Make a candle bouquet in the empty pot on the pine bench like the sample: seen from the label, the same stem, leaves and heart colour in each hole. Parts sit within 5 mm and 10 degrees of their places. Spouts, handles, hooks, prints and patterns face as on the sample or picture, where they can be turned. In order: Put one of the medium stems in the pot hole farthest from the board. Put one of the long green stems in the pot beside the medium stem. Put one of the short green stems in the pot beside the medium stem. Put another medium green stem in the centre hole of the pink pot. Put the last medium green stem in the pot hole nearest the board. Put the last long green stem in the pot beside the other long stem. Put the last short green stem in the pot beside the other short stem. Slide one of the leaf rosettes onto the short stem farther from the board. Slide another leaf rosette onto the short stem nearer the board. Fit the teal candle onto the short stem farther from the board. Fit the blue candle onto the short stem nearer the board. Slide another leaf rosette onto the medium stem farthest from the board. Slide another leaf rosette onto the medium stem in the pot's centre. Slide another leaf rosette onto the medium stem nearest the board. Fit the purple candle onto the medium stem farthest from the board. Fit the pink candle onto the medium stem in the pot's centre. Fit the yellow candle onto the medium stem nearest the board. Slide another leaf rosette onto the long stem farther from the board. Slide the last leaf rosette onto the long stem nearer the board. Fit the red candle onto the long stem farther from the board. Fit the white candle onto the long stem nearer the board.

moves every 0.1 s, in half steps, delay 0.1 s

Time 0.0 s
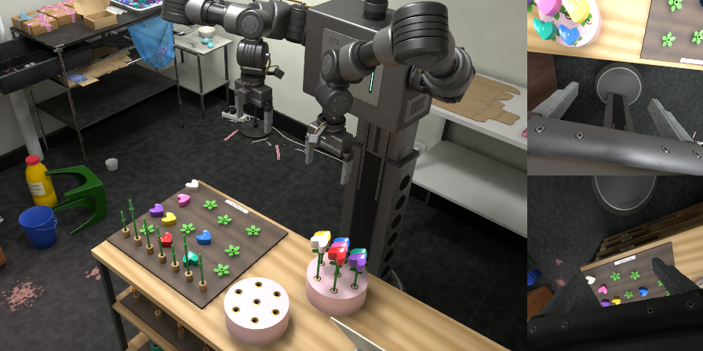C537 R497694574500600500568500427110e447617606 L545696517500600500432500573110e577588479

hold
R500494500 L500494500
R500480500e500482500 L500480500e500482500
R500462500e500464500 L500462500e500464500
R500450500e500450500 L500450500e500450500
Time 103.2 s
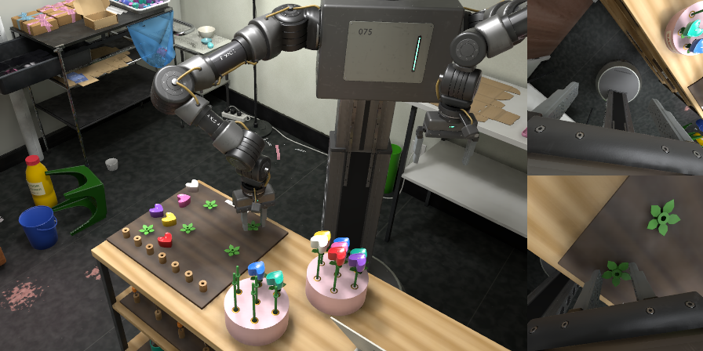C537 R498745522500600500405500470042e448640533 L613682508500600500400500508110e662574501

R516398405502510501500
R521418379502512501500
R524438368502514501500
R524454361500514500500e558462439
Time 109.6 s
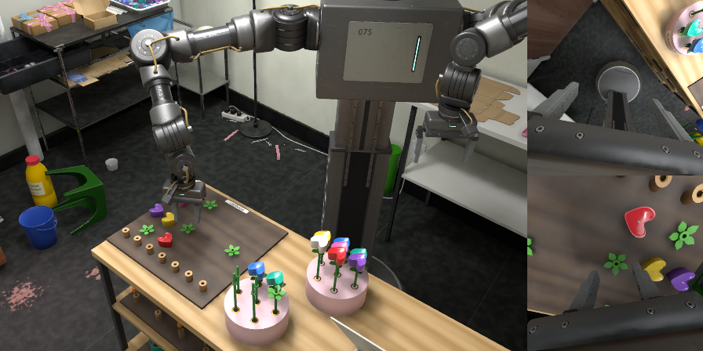C537 R450748526500600500401500515051e431636567 L613682508500600500400500508110e662573501

hold
hold
hold
hold
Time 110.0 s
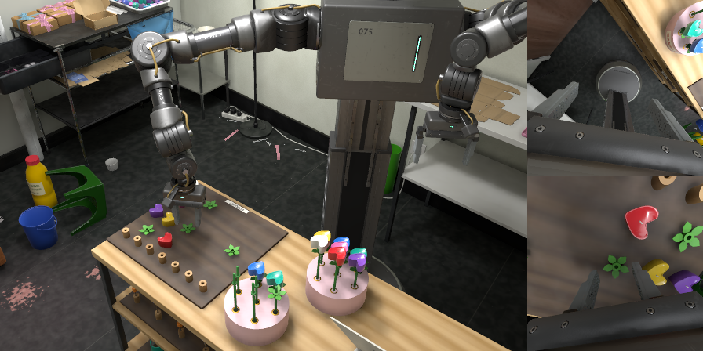C537 R450749526500600500401500515051e431637566 L614682508500600500400500508110e662574501

R500518500
R500534500
R502536501
R503522499
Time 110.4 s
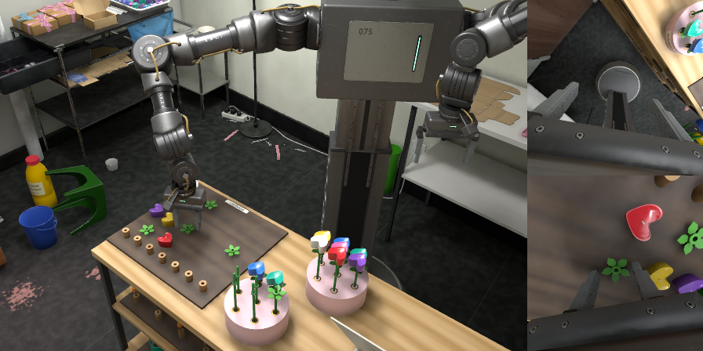C537 R450754526500600500401500515051e432639564 L614682508500600500400500508110e662574501

hold
R500502500
hold
R500500500500502500488
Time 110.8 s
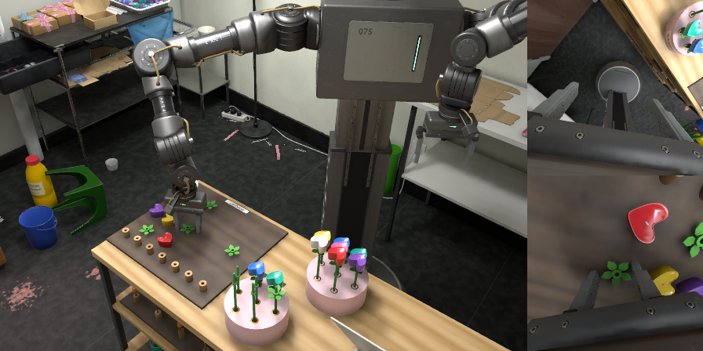C537 R450756526500600500401500515051e432640564 L614682508500600500400500508110e662574501

hold
hold
hold
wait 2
R500482500
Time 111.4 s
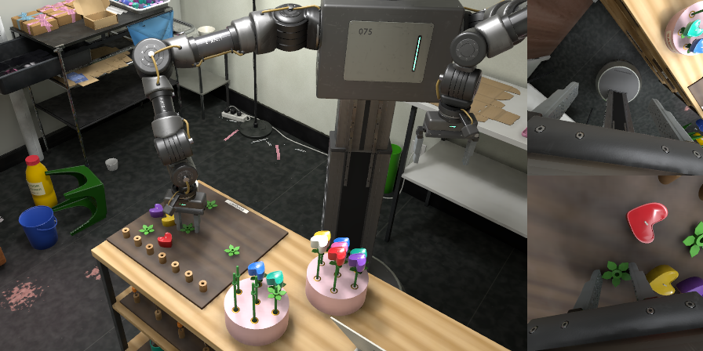C537 R450756526500600500401500516042e432640564 L614682508500600500400500508110e662574501

R503460497
R510428485500498500500
R521408469
R537402444500496500500
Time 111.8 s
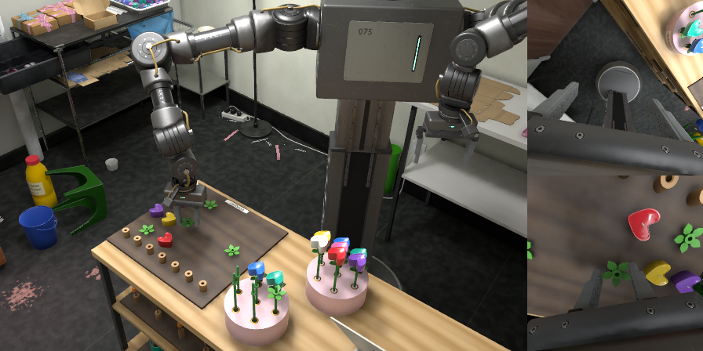C537 R451744523500600499401500515042e431635566 L613682508500600500400500508110e662574501

R552410422500494500500
R564426403502492501500e527470408
R571440390502492501500
R572454388502494501500
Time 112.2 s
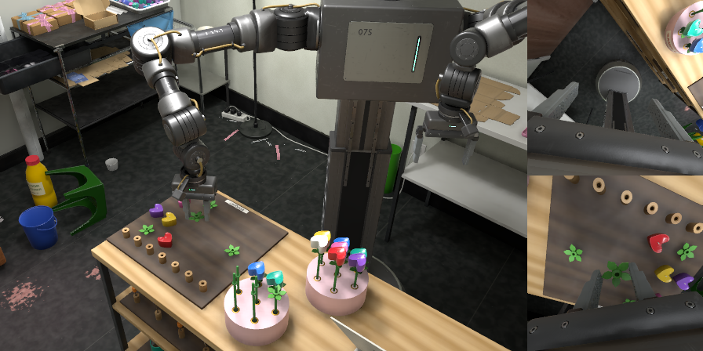C537 R463728506500600500401500511042e436630552 L614682508500600500400500508110e663574502

R574460387500494500500
R574464387500492500500
R576464388500492500500
R577466386500492500500
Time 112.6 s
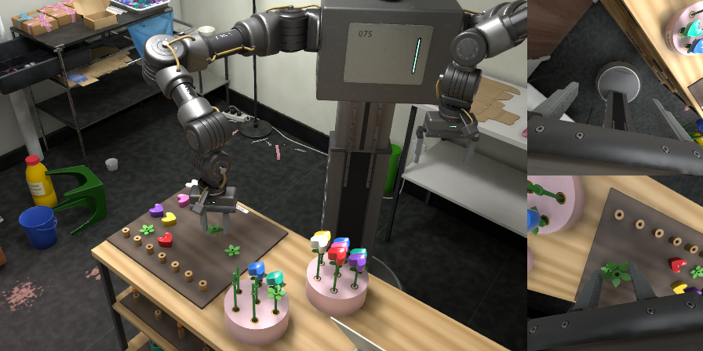C537 R477721484500600500400500506042e448626530 L614682508500600500400500508110e663574502

R575466385498492499500
R576468384498492499500
R573472389498492499500
R566484401499492502500
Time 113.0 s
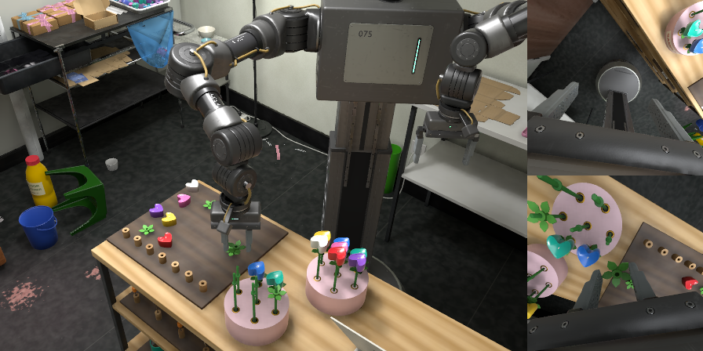C537 R492715462501600500400501501042e467624513 L614682508500600500400500508110e663574502

R554496418499494502500
R534510445
R519518469
R506516490
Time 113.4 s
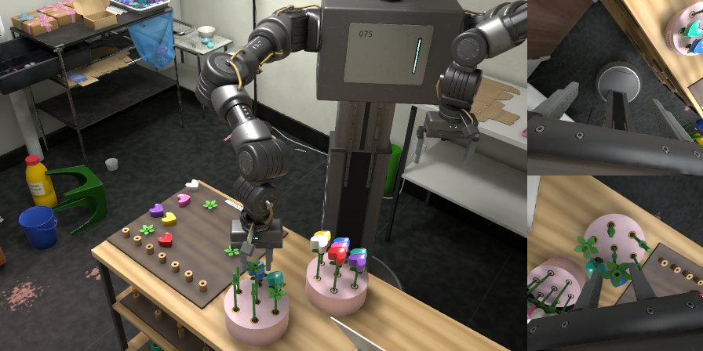C537 R501715449500600500400500498042e482626504 L614682508500600500400500508110e663574502

hold
hold
hold
hold
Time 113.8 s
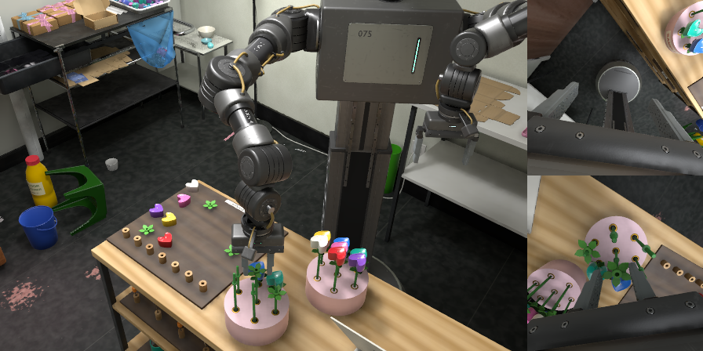C537 R501716449500600500400500498042e483627503 L614682508500600500400500508110e663574502

R501506498
R500514500
R500522500500498500500
R499526502
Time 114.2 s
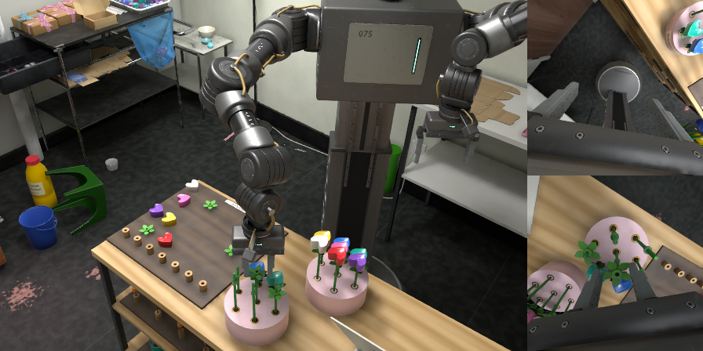C537 R501719449500600500400500498042e483628503 L614682508500600500400500508110e663574502

R500534500
R500538500
R500530500
R500518500
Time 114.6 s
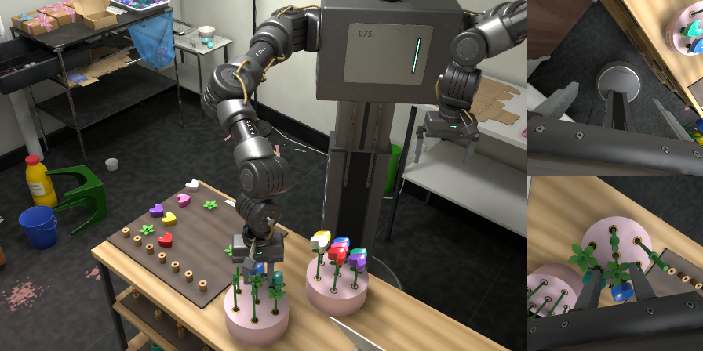C537 R501725449500600500400500497042e484632503 L614682508500600500400500508110e663574502

R500506500
hold
hold
hold
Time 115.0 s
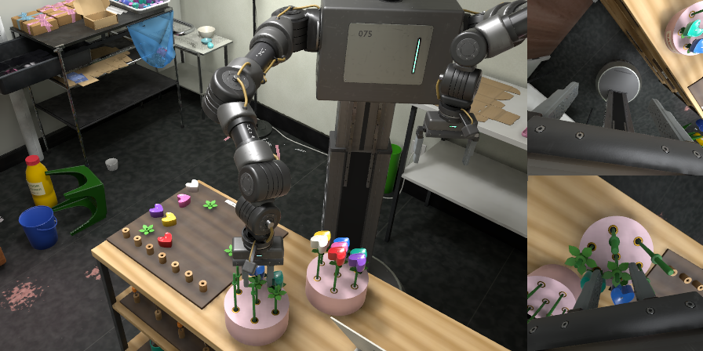C537 R501726449500600500400500497042e484633503 L614682508500600500400500508110e663574502

R500500500500500500509
hold
R500500500
hold
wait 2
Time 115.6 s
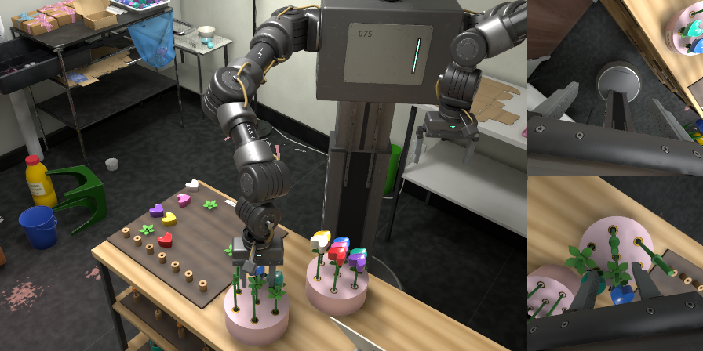C537 R501726449500600500400500497051e484633503 L614682508500600500400500508110e663574502

hold
R500492500
R500482500
R500464500
R500452506500502500500
R491448529500510500500
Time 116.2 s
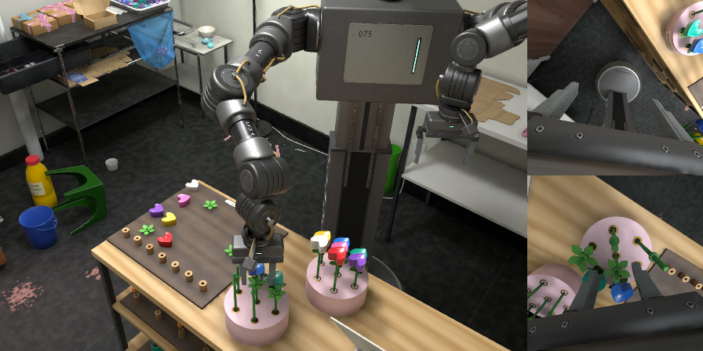C537 R501722449500600500400500497051e483629503 L614682508500600500400500508110e663574502

R481454559500520500500e427456538
R469478595501532498500e402468558
R462502620501540498500e394492573
R457524633501546498500e390514584
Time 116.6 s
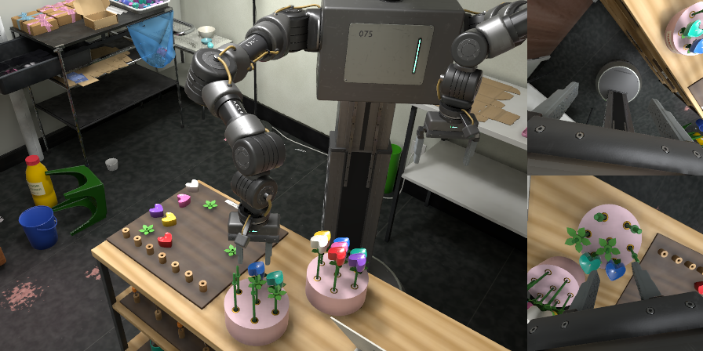C537 R497715462500600500401500513051e466624514 L614682508500600500400500508110e663574501

R459534632500546500500
R461548627502544501500
R464564619503540499500
R471584602503534499500
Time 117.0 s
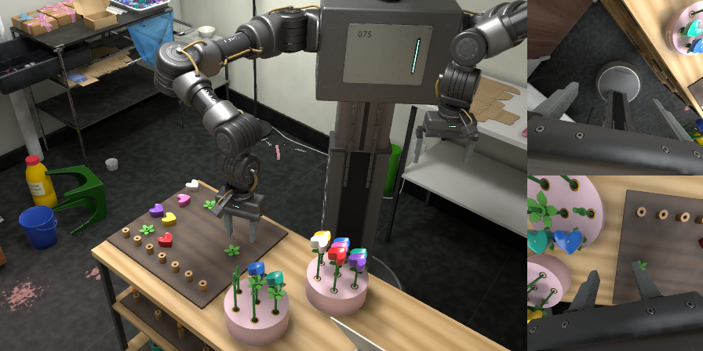C537 R488722487500600499409500542051e449630529 L614682508500600500400500508110e663574502

R475600585501528498500
R482602557500518500500
R488594536500512500500
R497568514
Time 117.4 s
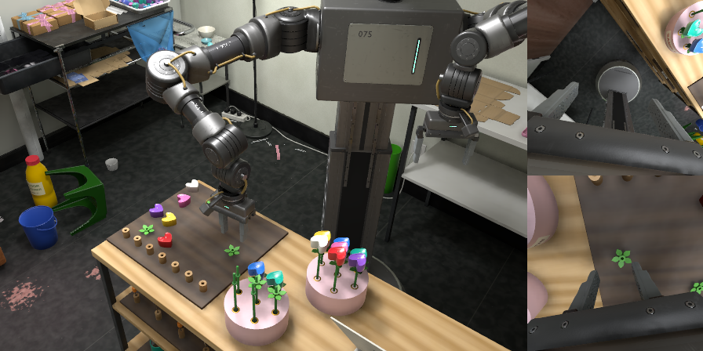C537 R484741502500600500418500557051e445641536 L613682508500600500400500508110e663574502

R500546506
R500522500
hold
hold
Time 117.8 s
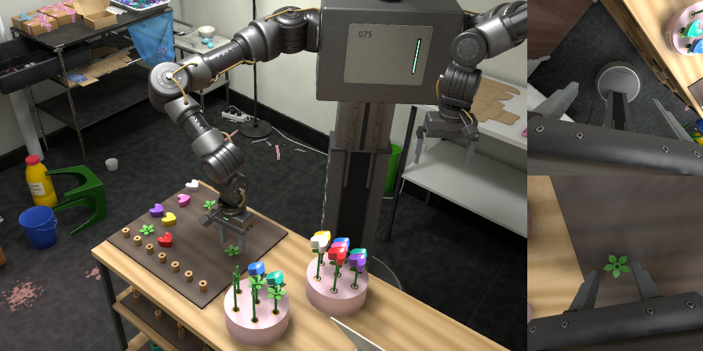C537 R484749503500600500418500558051e446645537 L614682508500600500400500508110e663574502

hold
hold
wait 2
R503500499
hold
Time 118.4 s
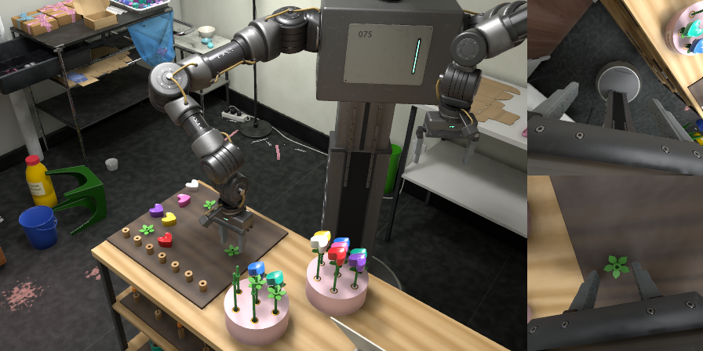C537 R483749503500600500418500558051e446645537 L614682508500600500400500508110e663574502

hold
hold
R499518502
R499534502
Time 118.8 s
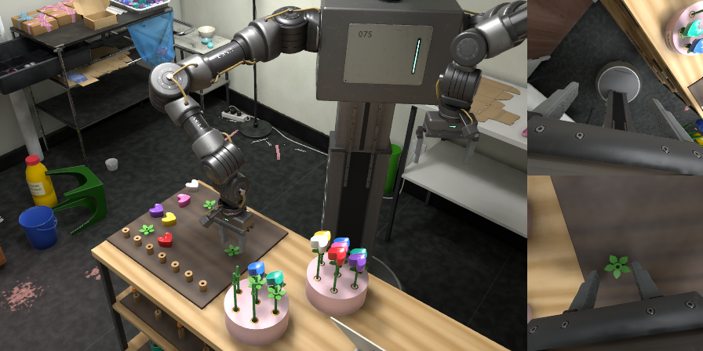C537 R484749503500600500418500558051e446645536 L614682508500600500400500508110e663574502

R499534502
R500520500
R500508500
hold
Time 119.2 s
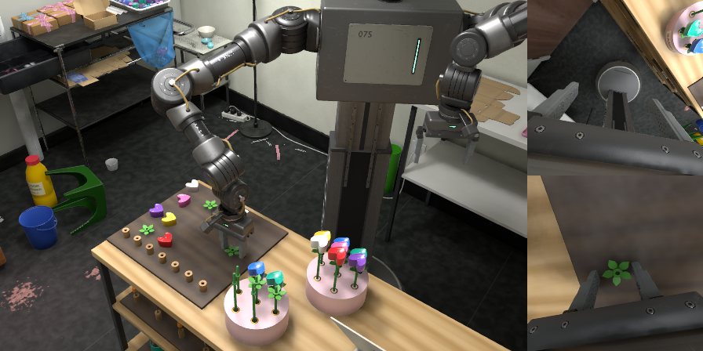C537 R484755503500600500418500558051e447649536 L614682508500600500400500508110e663574502

hold
R500500500500500500488
hold
hold
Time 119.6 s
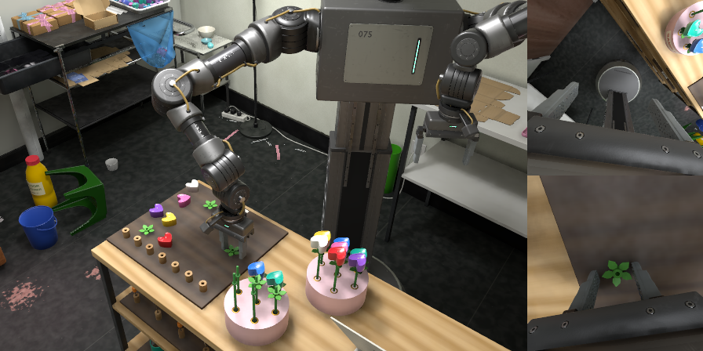C537 R484755503500600500418500558043e447649536 L614682508500600500400500508110e663574502

hold
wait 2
R500480500
R501456498
R501418492500502500500
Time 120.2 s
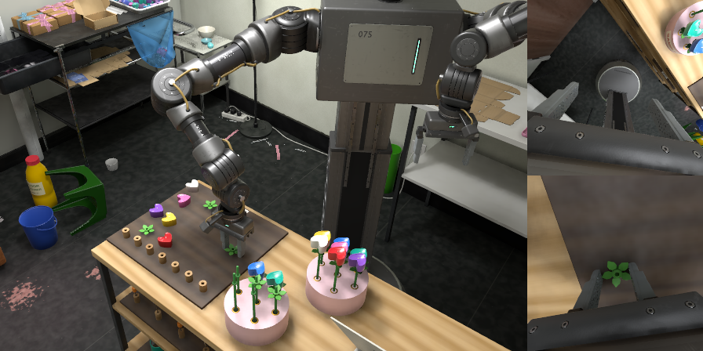C537 R484752503500600500418501558042e446647536 L614682508500600500400500508110e663574502

R502390484502506501500
R506372464502514501500e499428487
R508372441500522500500e510426474
R512386410500532500500e529430453
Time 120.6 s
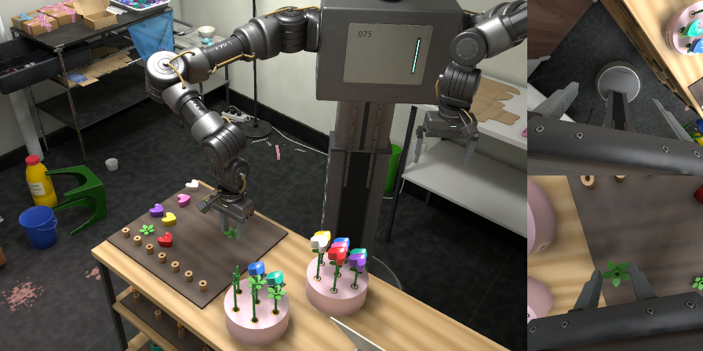C537 R484729496500600500423501564042e445634535 L614682508500600500400500508110e663574502

R513410389502542501500e555424431
R514434370502550501500e573434417
R515456362499552502500e585460415
R515478373499548502500e586492422
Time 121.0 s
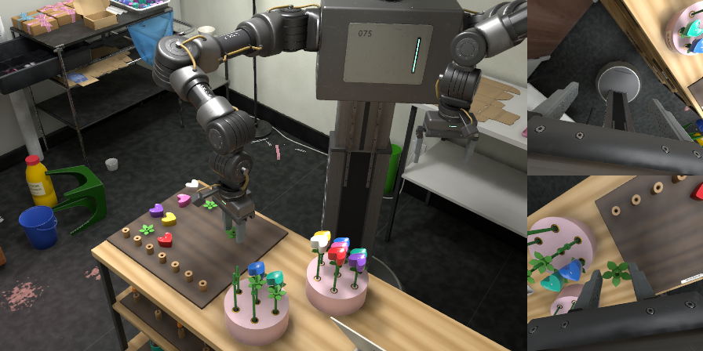C537 R487715476500600500443500582042e454623525 L614682508500600500400500508110e662574501

R513492389500542500500e583506431
R508512426500528500500
R503522458500516500500
R501520486
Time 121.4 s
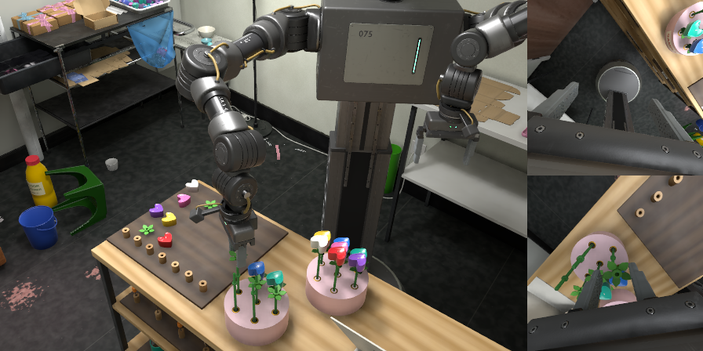C537 R489715456500600501466499594042e471624510 L614682508500600500400500508110e663574502

R499508497497502501500
hold
hold
hold
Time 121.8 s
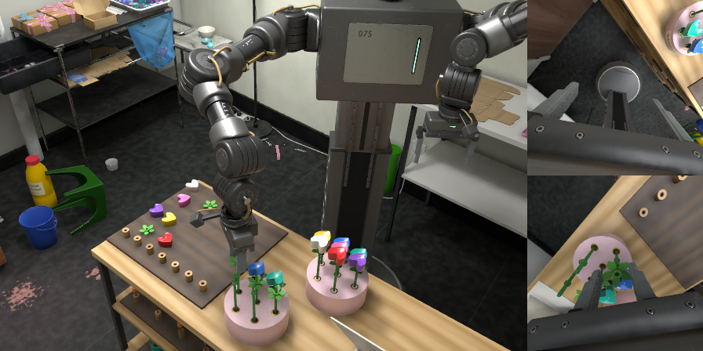C537 R489716456500600500467500594042e471625510 L614682508500600500400500508110e663574502

R500508500
R500516500500502500500
R499522502
R501526503
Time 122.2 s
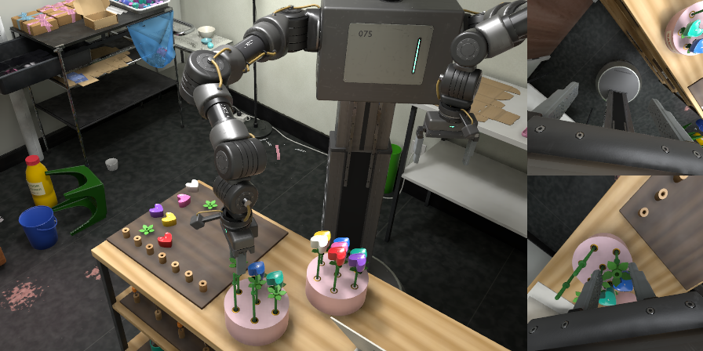C537 R489719456500600500468500595042e471627510 L614682508500600500400500508110e663574502

R500532500
R500538500
R500530500
R500518500500500500500
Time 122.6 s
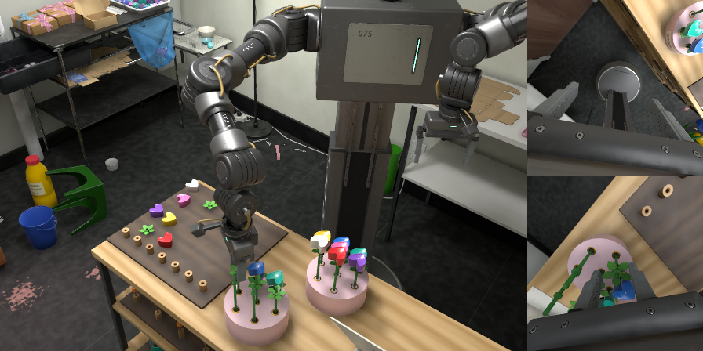C537 R489725456500600500468500595042e472631509 L614682508500600500400500508110e663574502

hold
hold
hold
hold
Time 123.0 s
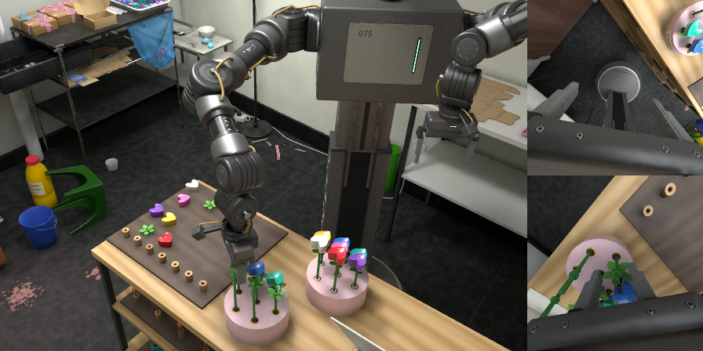C537 R489726456500600500468500595042e472632509 L614682508500600500400500508110e663574502

hold
hold
R500500500500500500509
hold
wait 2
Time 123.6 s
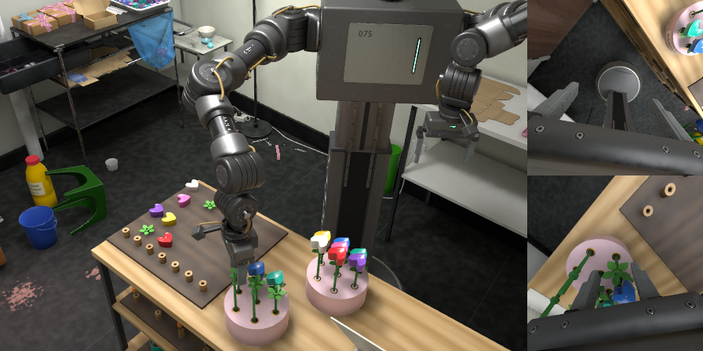C537 R489726456500600500468500595051e472631509 L614682508500600500400500508110e663574502

hold
hold
hold
R500492500
